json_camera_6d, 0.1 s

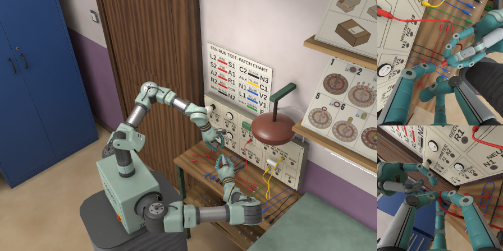R 176 166 1925, -11 -68 72, 15 71 69, 6, tips 0 -11 146, 9 6 147, -10 6 146. L 156 124 1937, 45 74 50, 4 54 -84, 29, tips 0 -29 103, 17 -9 147, -17 -10 147. Base. Camera 1551, -7 -77 -63
{"right": {"position": [0.176, 0.166, 1.925], "rotation": [0.982, -0.189, -0.025, 0.154, 0.706, 0.691], "gripper": 0.006, "thumb": [0.000, -0.011, 0.146], "index": [0.009, 0.006, 0.147], "middle": [-0.010, 0.006, 0.146]}, "left": {"position": [0.156, 0.124, 1.937], "rotation": [0.892, -0.399, -0.215, 0.038, 0.539, -0.841], "gripper": 0.029, "thumb": [0.000, -0.029, 0.103], "index": [0.017, -0.009, 0.147], "middle": [-0.017, -0.010, 0.147]}, "base": [0.000, 0.000, 0.000]}

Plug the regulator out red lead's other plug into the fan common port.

{"right": {"position": [0.215, 0.182, 1.905], "rotation": [0.978, 0.015, -0.210, 0.126, 0.757, 0.641], "gripper": 0.003, "thumb": [0.000, 0.006, 0.137], "index": [-0.012, -0.007, 0.131], "middle": [0.008, -0.005, 0.133]}, "left": {"position": [0.145, 0.112, 1.939], "rotation": [0.829, -0.559, 0.025, 0.327, 0.448, -0.832], "gripper": 0.029, "thumb": [0.000, -0.029, 0.103], "index": [0.017, -0.009, 0.147], "middle": [-0.017, -0.009, 0.147]}, "base": [0.000, 0.000, 0.000]}
